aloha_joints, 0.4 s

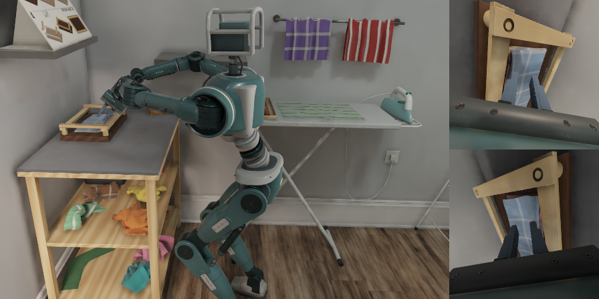R joints 106 28 -120 67 -85 38 116, 708 -172 91, 62 19 -76, -73 -22 -65, 22. L joints 94 -3 -98 56 58 -77 -8, 660 -14 91, 62 19 -76, 73 23 65, 22. Torso joints 295. Base. Camera -397 1448 660, 27 -88 -39, -95 -31 3
[1.648, -0.059, -1.716, 0.974, 1.019, -1.349, -0.133, 0.20, 1.845, 0.482, -2.088, 1.178, -1.486, 0.660, 2.029, 0.20, 0.295, 0.000, 0.000, 0.000]

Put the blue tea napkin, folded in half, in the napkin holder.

[1.709, -0.040, -1.712, 1.074, 1.060, -1.413, -0.084, 0.20, 1.886, 0.513, -2.094, 1.239, -1.499, 0.677, 2.059, 0.20, 0.295, 0.000, 0.000, 0.000]
